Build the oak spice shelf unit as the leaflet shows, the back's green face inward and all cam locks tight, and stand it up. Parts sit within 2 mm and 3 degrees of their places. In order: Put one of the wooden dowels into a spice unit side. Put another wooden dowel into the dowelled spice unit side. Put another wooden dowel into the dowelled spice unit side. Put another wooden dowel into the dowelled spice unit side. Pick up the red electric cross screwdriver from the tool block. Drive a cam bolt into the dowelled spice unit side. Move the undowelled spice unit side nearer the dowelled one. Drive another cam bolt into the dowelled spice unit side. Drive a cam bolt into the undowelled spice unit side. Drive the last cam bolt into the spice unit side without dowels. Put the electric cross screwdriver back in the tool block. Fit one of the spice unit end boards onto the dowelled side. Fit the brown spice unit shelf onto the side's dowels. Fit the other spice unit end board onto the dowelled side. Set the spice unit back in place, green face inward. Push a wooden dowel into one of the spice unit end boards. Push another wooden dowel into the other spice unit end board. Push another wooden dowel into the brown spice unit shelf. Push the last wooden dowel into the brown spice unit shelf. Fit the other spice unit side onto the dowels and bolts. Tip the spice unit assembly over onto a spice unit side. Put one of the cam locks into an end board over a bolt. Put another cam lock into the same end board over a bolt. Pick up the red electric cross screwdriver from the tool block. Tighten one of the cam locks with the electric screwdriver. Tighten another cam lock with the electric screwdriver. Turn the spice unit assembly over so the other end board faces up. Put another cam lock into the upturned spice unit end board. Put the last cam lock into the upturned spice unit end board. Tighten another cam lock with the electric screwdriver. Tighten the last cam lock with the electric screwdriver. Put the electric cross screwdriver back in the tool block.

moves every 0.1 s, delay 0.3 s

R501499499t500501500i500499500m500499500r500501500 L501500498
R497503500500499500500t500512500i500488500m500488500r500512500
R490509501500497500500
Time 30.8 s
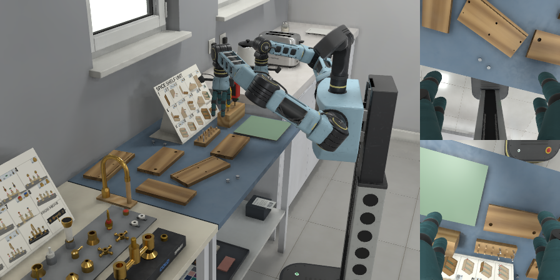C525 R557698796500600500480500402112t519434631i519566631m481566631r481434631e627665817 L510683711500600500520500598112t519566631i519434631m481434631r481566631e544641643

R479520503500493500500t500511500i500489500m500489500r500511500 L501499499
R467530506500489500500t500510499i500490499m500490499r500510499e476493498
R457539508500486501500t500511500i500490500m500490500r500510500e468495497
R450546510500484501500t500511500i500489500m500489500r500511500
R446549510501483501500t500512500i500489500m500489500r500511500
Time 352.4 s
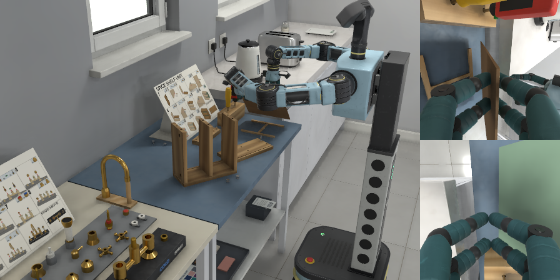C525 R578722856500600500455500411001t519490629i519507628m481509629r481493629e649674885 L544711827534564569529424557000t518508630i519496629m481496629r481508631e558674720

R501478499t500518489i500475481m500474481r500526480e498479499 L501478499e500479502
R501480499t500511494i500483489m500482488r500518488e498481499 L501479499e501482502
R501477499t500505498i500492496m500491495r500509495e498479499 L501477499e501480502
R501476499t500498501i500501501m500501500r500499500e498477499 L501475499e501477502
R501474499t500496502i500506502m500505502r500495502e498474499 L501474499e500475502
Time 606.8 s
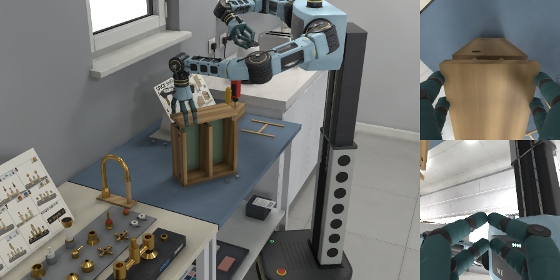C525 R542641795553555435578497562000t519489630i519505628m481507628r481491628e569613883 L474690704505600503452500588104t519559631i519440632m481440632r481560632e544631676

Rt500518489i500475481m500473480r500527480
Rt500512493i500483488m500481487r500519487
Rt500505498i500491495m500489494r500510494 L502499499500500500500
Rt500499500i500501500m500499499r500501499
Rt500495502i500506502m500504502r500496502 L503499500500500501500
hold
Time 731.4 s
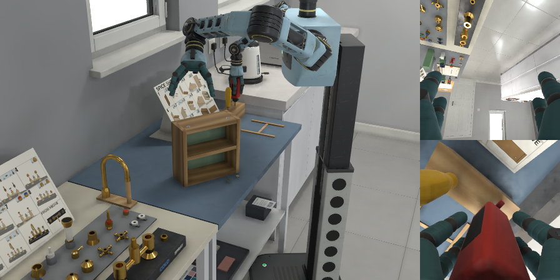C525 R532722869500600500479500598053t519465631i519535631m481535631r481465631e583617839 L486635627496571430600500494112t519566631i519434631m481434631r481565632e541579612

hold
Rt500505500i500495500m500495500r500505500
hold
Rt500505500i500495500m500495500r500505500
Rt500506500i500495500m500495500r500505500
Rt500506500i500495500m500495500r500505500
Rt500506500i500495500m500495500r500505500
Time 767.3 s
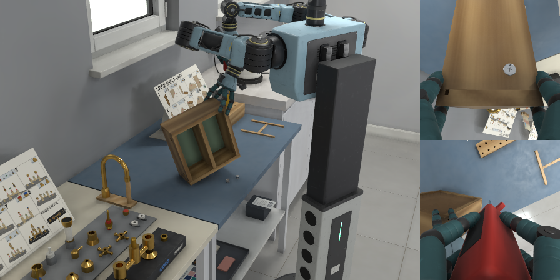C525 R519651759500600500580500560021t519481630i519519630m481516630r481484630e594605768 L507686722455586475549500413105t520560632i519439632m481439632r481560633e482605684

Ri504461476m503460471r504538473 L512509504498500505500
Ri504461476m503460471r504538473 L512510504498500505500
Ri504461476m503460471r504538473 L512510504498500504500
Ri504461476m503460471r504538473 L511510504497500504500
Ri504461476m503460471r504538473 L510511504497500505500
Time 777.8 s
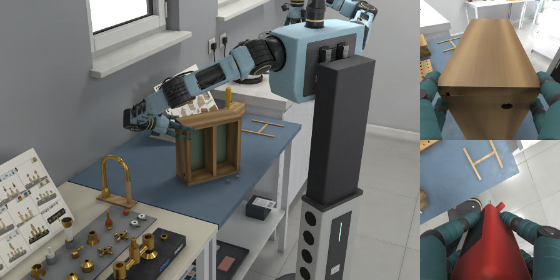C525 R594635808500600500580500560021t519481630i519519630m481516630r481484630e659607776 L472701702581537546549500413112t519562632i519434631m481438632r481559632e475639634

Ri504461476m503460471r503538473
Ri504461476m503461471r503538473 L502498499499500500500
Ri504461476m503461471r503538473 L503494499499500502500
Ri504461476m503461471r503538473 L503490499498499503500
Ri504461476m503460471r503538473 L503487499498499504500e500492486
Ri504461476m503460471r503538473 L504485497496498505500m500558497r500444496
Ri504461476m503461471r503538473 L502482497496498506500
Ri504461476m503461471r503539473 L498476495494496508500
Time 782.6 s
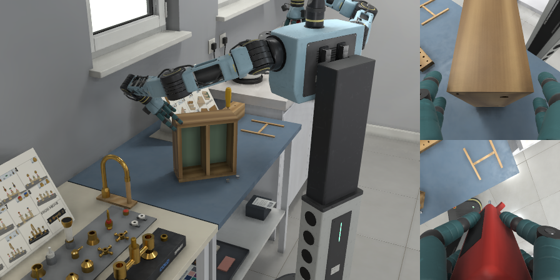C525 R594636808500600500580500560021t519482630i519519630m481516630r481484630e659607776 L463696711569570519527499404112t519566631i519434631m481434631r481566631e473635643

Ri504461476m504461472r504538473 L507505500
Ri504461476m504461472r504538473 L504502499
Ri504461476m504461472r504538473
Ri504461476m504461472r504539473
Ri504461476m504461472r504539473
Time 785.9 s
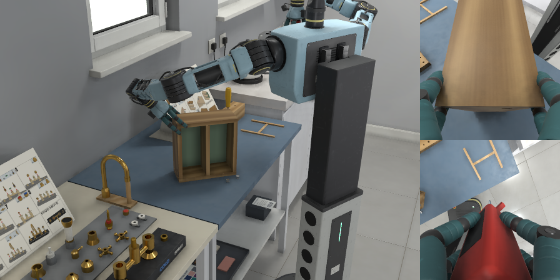C525 R594636808500600500580500560021t519482630i519519630m481516630r481484630e659607776 L467700712568571519527500404105t519561631i519439632m481440632r481561632e473637642

Ri504461476m504461472r504539473 L503475499497500510500
Ri504461476m504461472r504539473 L500467498497500514500
Ri504461476m504461472r504538473 L498464498496500517500
Ri504461476m504461472r504538473 L496463498495499519500
Ri504461476m504461472r504539473 L495466498495499520500
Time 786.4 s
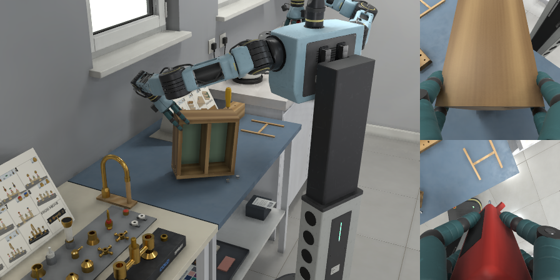C525 R594636808500600500580500560021t519482630i519519630m481516630r481484630e659607776 L469695712561578517527500404105t519560632i519439632m481440632r481561632e472632638

Ri504461476m504461472r504539473 L494469497495500520500
Ri504461476m504461472r504539473 L494473497495500519500
Ri504461476m504461472r504538473 L496477497495500519500
Ri504461476m504461472r504538473 L499481498495500519500
Ri504461476m504461472r504539473 L504484500495500519500
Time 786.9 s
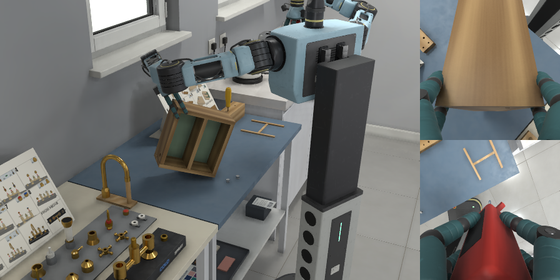C525 R594636808500600500580500560021t519482630i519519630m481516630r481484630e659607776 L467683712538592511527500404105t519560632i519439632m481440632r481561632e471625633

Ri504461476m504461472r504539473 L510487501495501519500
Ri504461476m504461472r504539473 L518491503495501519500
Ri504461476m504461472r504539473 L527495506495500519500
Ri504461476m504461472r504539473 L539498509495500519500
Ri504461476m504461472r504539473 L548502512495500520500e499507536
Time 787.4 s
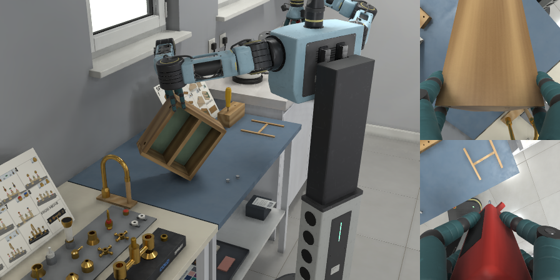C525 R594636808500600500580500560021t519482630i519519630m481516630r481484630e659607776 L466677711511599503527500404105t519560632i519439632m481440632r481561632e470622633

Ri504461476m504461472r504539473 L554507513495500520500e502511546
Ri504461476m504461472r504539473 L556512514495500520500e506514554
Ri505461476m504461472r504539473 L557517514495501519500e511514561
Ri505461476m504461472r504539473 L554521513495501519500e516507566
Ri505461476m504461472r504539473 L549523511495501518500e520500566
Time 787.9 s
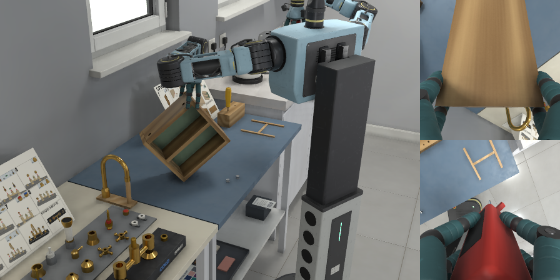C525 R594636808500600500580500560021t519482630i519519630m481516630r481484630e659607776 L481678716482598495527500404105t519560632i519439632m481440632r481560632e470625644

Ri505461476m504461472r504539473 L541523509496501516500e523495561
Ri505461476m504461472r504539473 L529520506497501513500e521493548
Ri505461476m504461472r504539473 L520517503498500509500e518492536
Ri505461476m504461472r504539473 L513514501499500507500e516495527
Ri505461476m504461472r504539473 L510513500499500506500e514496522
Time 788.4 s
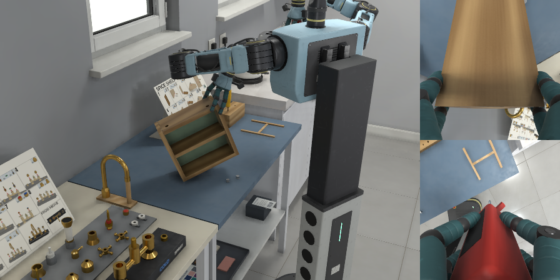C525 R595636809500600500580500560021t519482630i519519630m481516630r481484630e659607776 L504685722457589487527500404105t519560631i519439632m481440632r481561632e477627671

Ri505461476m504461472r504539473 L509513500499501506500e514498520
Rt498525488i505461476m504461472r504539473 L509512500499501505500e515500519
Ri505461476m504461472r504539473 L510511500499501505500e516500519
Ri505461476m504461472r504539473 L511511500499500505500e518502519
Ri505461476m504461472r504538473 L511512501499500505500e518502518
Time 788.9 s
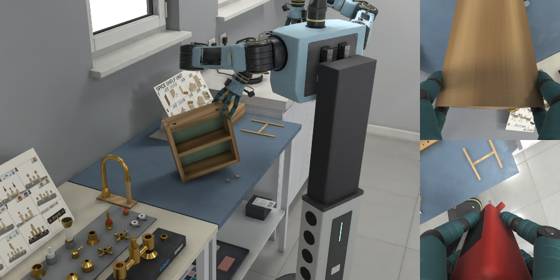C525 R595636809500600500580500560021t519482630i519519630m481516630r481484630e659607776 L512691724447583485527500404105t519560632i519439632m481440632r481561632e484625685

Ri505461476m504461472r504538473 L511512501499500505500e519501518
Ri505461476m504461472r504538473 L510512500499500505500e519501517
Ri505461476m504461472r504539473 L509513500499500505500e520500517
Ri505461476m504461472r504539473 L509513500499500505500e521502516
Ri505461476m504461472r504538473 L509513500499501505500e521502515
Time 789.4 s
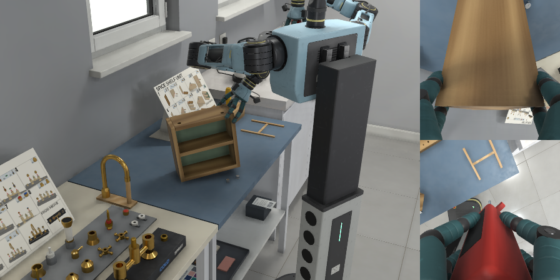C525 R595636809500600500580500560021t518481630i519519630m481516630r481484630e659607776 L517695726440578483527500404105t519560632i519439632m481440632r481561632e491626693

Ri505461476m504461472r504538473 L509512500499501505500e522504514
Ri505461476m504461472r504538473 L508510500499500504500e518502511
Ri505461476m504461472r504539473 L504506499500500502500t499464502i501555498m501555497r501446498e512502507
Ri505461476m504461472r504539473 Le505500503
Ri505461476m504461472r504539473
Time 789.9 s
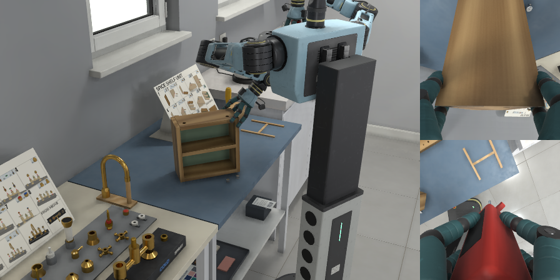C525 R595636808500600500580500560021t518481630i519519630m481516630r481484630e659607776 L522700727433572481527500404105t519560632i519439632m481440632r481561632e500626700

Ri505461476m504461472r504538473
Ri505461476m504461472r504538473
Ri505461476m504461472r504539473 L500497498500500500500
Ri505461476m504461472r504539473
Ri505461476m504461472r504539473 Li501556498m501555497r501446498
Ri505461476m504461472r504538473 Li501556498m501555497r501446498
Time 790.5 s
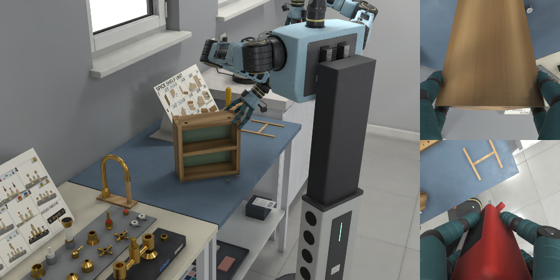C525 R595636808500600500580500560021t518481630i519519630m481516630r481484630e659606776 L523702727432571481527500404105t519560631i519439632m481440632r481561632e503627702

Ri505461476m504461472r504538473 L501498498i501556498m501555497r501446498
Ri505461476m504461472r504539473 L501497498i501556498m501555497r501446498
Ri505461476m504461472r504539473 Li501556498m501555497r501446498
Ri505461476m504461472r504539473 Li501556498m501555497r501446498
Ri505461476m504461472r504538473 Li501556498m501555497r501446498
Ri505461476m504461472r504538473 L501497498i501556498m501555497r501446498
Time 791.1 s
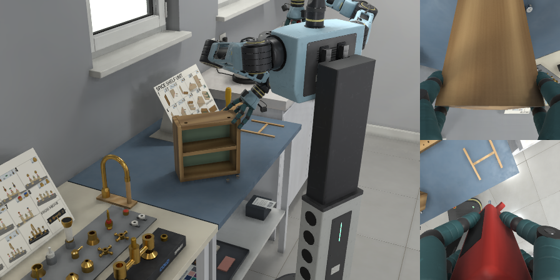C525 R594636808500600500580500560021t518481630i519519630m481516630r481484630e659606776 L523701728432570480527499404105t519560631i519439632m481440632r481560632e504627702

Ri505461476m504461472r504539473 Li501556498m501555497r501446498
Ri505461476m504461472r504539473 Li501556498m501555497r501447498
Ri505461476m504461472r504539473 Li501556498m501555497r501447498
Ri505461476m504461472r504538473 Lt499466502i501553499m501553498r501449499
Ri505461476m504461472r504538473 L500499498t499484503i501526504m501525504r501475504
Ri505461476m504461472r504539473 Lt500501500i500499500m500499500r500501500
Ri505461476m504461472r504539473 Lt500502500i500498500m500498500r500502500
Ri505461476m504461472r504539473 L500499498t500503500i500498500m500497500r500502500
Ri505461476m504461472r504539473
Ri505461476m504461472r504539473
Ri505461476m504461472r504539473 Li500502501
Ri505461476m504461472r504539473 Lt500500501i500503502
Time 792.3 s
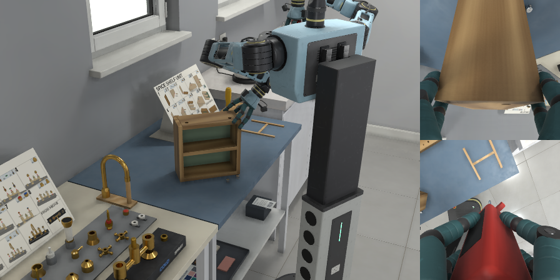C525 R595636808500600500580500560021t518481630i519519630m481516630r481484630e659606776 L523701728432570481527499404112t519564631i519435631m481436631r481563632e504626702

Ri505461476m504461472r504539473 L503497499e504497503
Ri505461476m504461472r504539473 L508493500501500499500i500504502e508488507
Ri505461476m504461472r504539473 L516483502e515477512
Ri505461476m504461472r504539473 L523470504i500504501e523465516
Ri505461476m504461472r504539473 L524457504i500501500e521456514
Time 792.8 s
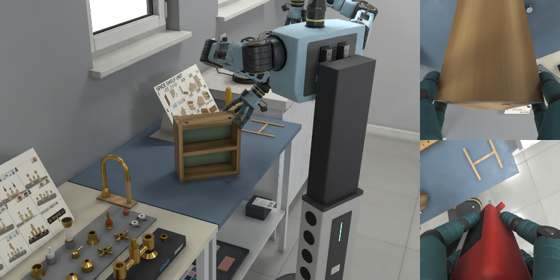C525 R594636808500600500580500560021t518481630i519519630m481516630r481484630e659606776 L523701728432570481527500404112t519565631i519434631m481435631r481564632e504626702

Ri505461476m504461472r504539473 L517449503t500501499i500498499m500499500r500501500e516450508
Ri505461476m504461472r504539473 L508452500r500502500e509453502
Ri505461476m504461472r504539473 L502461498i500497499e508459499
Ri505461476m504461472r504539473 L499474498r500501499e506470498
Ri505461476m504461472r504539473 L499486498e504485499
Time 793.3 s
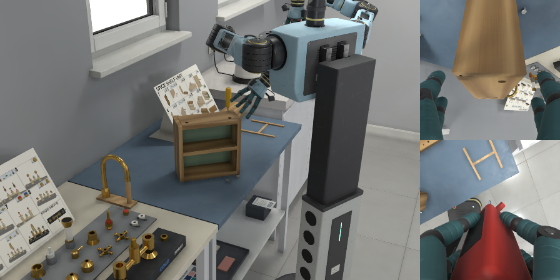C525 R595636808500600500580500560021t518481630i519519630m481516630r481484630e659606776 L531688730432571482526500404112t519565632i519437632m481435631r481564632e510611707

Ri505461476m504461472r504539473
Ri505461476m504461472r504539473 Lr500501500
Ri505461476m504461472r504539473
Ri505461476m504461472r504539473
Ri504461476m504461472r504539473
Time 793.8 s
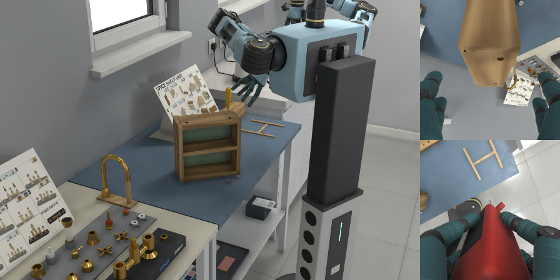C525 R594636808500600500580500560021t518481630i519519630m481516630r481484630e659606776 L532678730432571481527500404112t519566631i519435632m481434631r481565631e512600706

Ri504461476m504461472r504539473
Ri504461476m504461472r504539473 L498499497
Ri504461476m504461472r504539473
Ri504461476m504461472r504539473
Ri504461476m504461472r504539473 L499500497
Ri504461476m504461472r504539473
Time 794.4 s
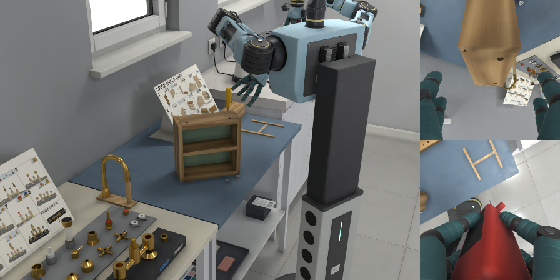C525 R594636808500600500580500560021t518481630i519519630m481516630r481484630e659606776 L532678730432571481527500404112t519566631i519435632m481434631r481566631e512600706

Ri504461476m504461472r504539473
Ri504461476m504461472r504539473
Ri504461476m504461472r504539473 B499501500
Ri504461476m504461472r504539473 B494510499
Ri504461476m504461472r504539473 B487522497
Ri504461476m504461472r504539473 B481531495
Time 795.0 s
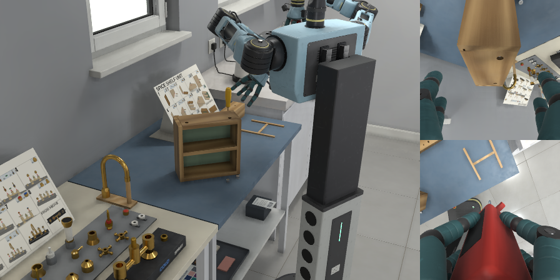C525 R594636808500600500580500560021t518481630i519519630m481516630r481484630e659606776 L531678729432571481527500404112t519566631i519435632m481434631r481566631e512600706

Ri504461476m504461472r504539473 B481531495
Ri504461476m504461472r504539473 B486523497
Ri504461476m504461472r504539473
Ri504461476m504461472r504539473
Ri504461476m504461472r504539473
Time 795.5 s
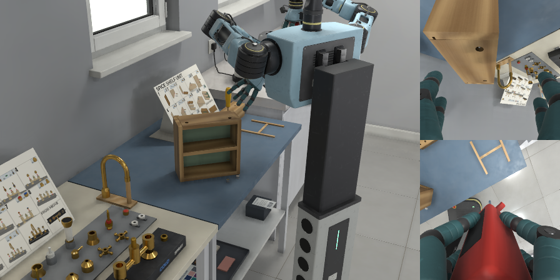C525 R590635793500600501581499559021t518481630i519519630m481516630r481484630e655606763 L526677715432571483525501403112t519566631i519435632m481434631r481566631e506599695

Ri504461476m504461472r504539473
Ri504461476m504461472r504539473
Ri504461476m504461472r504539473 L497498490501500500500
Ri504461476m504461472r504539473 L497498491
Ri504461476m504461472r504539473
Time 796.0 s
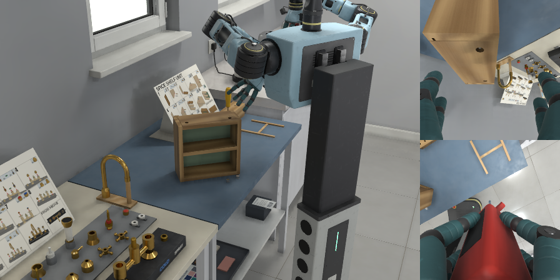C525 R591637797499600499581501559021t518481630i519519630m481516630r481484630e654607761 L527678718432571482525499403112t519566631i519434632m481434631r481566631e506600693

Ri504461476m504461472r504539473
Ri504461476m504461472r504539473
Ri504461476m504461472r504539473
Ri504461476m504461472r504539473
Ri504461476m504461472r504539473 Lt500497500i500503500m500503500r500496500
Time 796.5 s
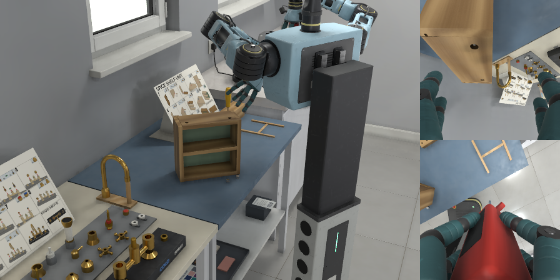C525 R590636794500600500581500559021t518481630i519519630m481516630r481484630e654607761 L526678716432571482525500403112t519566631i519434632m481434631r481566631e506600693

Ri504461476m504461472r504539473 L498493493501503498500t500488500i500511500m500512500r500488500
Ri504461476m504461472r504539473 L499486491501508497500t500488500e493482493
Ri504461476m504461472r504539473 L498475485501513494500t500489499i500510499m500511499r500489499e489466485
Ri504461476m504461472r504539473 L497468479501518493500t500489499i500510499m500510499r500490499e481460477
Ri504461476m504461472r504539473 L494472472500520491500t500488500i500510500m500511500r500489500e473465472
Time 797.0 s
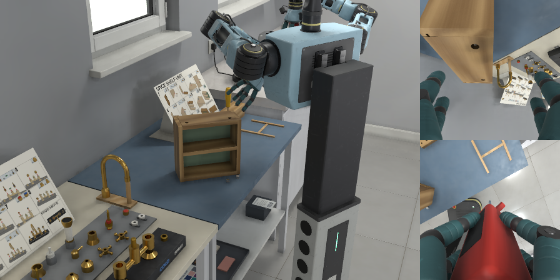C525 R590635794500600501581500559021t518481630i519519630m481516630r481484630e654606761 L526676715432572484524500403102t519558631i519440632m481441632r481559632e506599692

Ri504461476m504461472r504539473 L492482467500521491500t500487500i500511500m500512500r500488500
R499498497i504461476m504461472r504539473 L492500469498520491500t500487500i500512500m500512500r500488500
Ri504461476m504461472r504539473 L494517476497520492500t500488500i500511500m500512500r500488500
Ri504461476m504461472r504539473 L496535484496523491500t500488500i500511500m500512500r500488500e476519491
Ri504461476m504461472r504539473 L497548488495527489500t500488500i500512500m500512500r500488500
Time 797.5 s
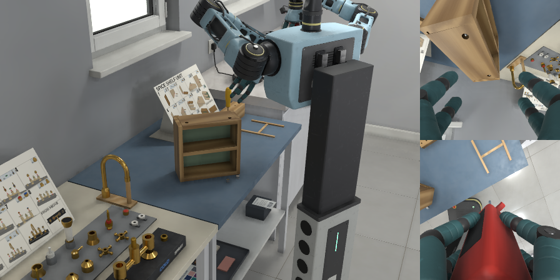C525 R590636794500600500581500559021t518481630i519519630m481516630r481484630e654606761 L524667706439579502497500400069t519540631i519455631m481457631r481544631e497585683

Ri504461476m504461472r504539473 L497558488494531487500t500489500i500512500m500512500r500488500
Ri504461476m504461472r504539473 L496562487493533486500t500495500i500512500m500512500r500488500
Ri504461476m504461472r504539473 L495564486492534486500t500497500i500506500m500506500r500495500
Ri504461476m504461472r504539473 L494564487492535486500i500506500m500505500r500495500e472535480
Ri504461476m504461472r504539473 L494564488491535487500t500496499i500506498m500506498r500494498e470545474
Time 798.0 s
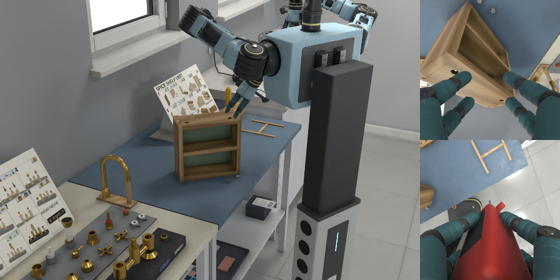C525 R590636794500600500581500559021t518481630i519519630m481516630r481484630e654607761 L523685701456588517460497409034t519522631i519472632m481473631r481527631e487592678

Ri504461476m504461472r504539473 L493565490489535489500t500499500i500503500m500502500r500498500e472552472
Ri504461476m504461472r504539473 L492565491488535491500e478553472
Ri504461476m504461472r504539473 L491565492487535493500e487550478
Ri504461476m504461472r504539473 L491565492487534493500e494548482
Ri504461476m504461472r504539473 L492563493487533494500e500546487
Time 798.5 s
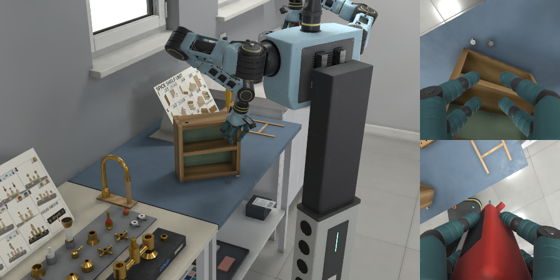C525 R590636794500600500581500559021t518481630i519519630m481516630r481484630e655607761 L521712697483597519420497440023t519519630i519480631m481481631r481519631e476608670

Ri504461476m504461472r504539473 L493555494488528494500e504540491
Ri504461476m504461472r504539473 L494545496491523496500e507534495
Ri504461476m504461472r504539473 L496534497494515497500e507528495
Ri504461476m504461472r504539473 L498526498e505525492
Ri504461476m504461472r504539473 L499520498499503499500e504521491
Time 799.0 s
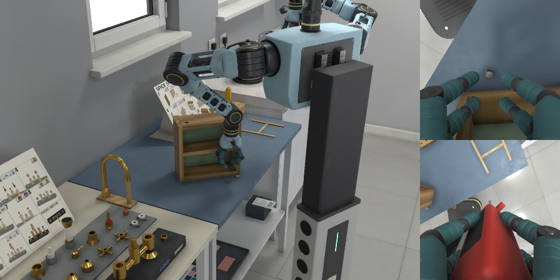C525 R590636794500600500581500559021t518481630i519519630m481516630r481484630e655607760 L519739694498600504401498484024t519520631i519479631m481480631r481520631e473629663

Ri504461476m504461472r504539473 L499517498e504518492
Ri504461476m504461472r504539473 L499511499e503512495
Ri504461476m504461472r504539473 L500506499
Ri504461476m504461472r504539473
Ri504461476m504461472r504539473
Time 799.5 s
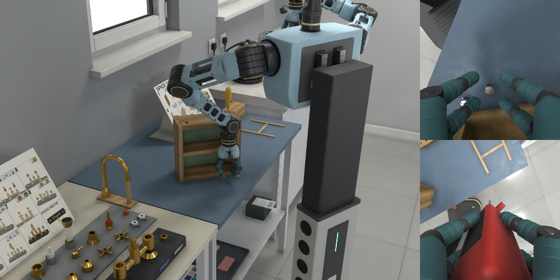C525 R590636794500600500581500559021t518481630i519519630m481516630r481484630e655606760 L518749694500600500400500494024t519520631i519479631m481480631r481520631e476639660

Ri504461476m504461472r504539473
Ri504461476m504461472r504539473
Ri504461476m504461472r504539473
Ri504461476m504461472r504539473
Ri504461476m504461472r504539473
Ri504461476m504461472r504539473 L500500499
Ri504461476m504461472r504539473
Ri504461476m504461472r504539473
Ri504461476m504461472r504539473
Ri504461476m504461472r504539473
Ri504461476m504461472r504539473
Ri504461476m504461472r504539473 L500502499
Ri504461476m504461472r504539473 L501509498e503510496
Ri504461476m504461472r504539473 L501515498e505516493
Ri504461476m504461472r504539473 L500517497
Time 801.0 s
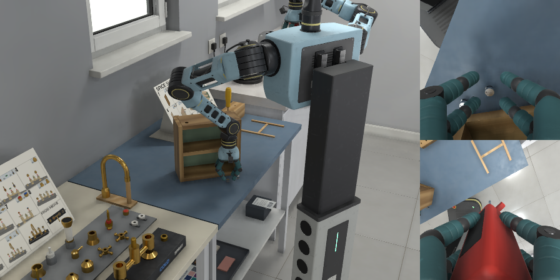C525 R590636794500600500581500559021t518481630i519519630m481516630r481484630e655607761 L518750694500600500400500494024t519520631i519479631m481480631r481520631e476641660

Ri504461476m504461472r504539473 L500515498
Ri504461476m504461472r504539473
Ri504461476m504461472r504539473
Ri504461476m504461472r504539473
Ri504461476m504461472r504539473
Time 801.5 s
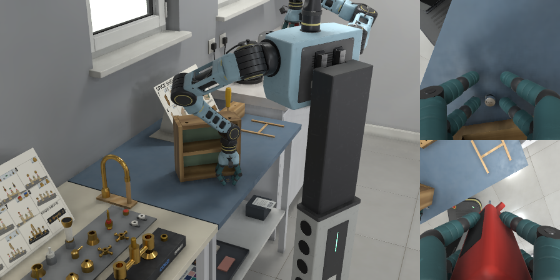C525 R590636794500600500581500559021t518481630i519519630m481516630r481484630e655607760 L518756694500600500400500494024t519520631i519479631m481480631r481520631e478646658

Ri504461476m504461472r504539473
Ri504461476m504461472r504539473 Lt500497500i500505500m500504500r500496500
Ri504461476m504461472r504539473 Lt500496500i500506500m500506500r500495500
Ri504461476m504461472r504539473 Lt500496500i500506500r500495500
Ri504461476m504461472r504539473 Lt500496501i500505500m500505500r500495500
Ri504461476m504461472r504539473 Lt500498501i500502500m500501500r500498500
Ri504461476m504461472r504539473 Lt500497499i500507498m500506498r500494498
Ri504461476m504461472r504539473 Lt500495497i500510496m500511496r500490496
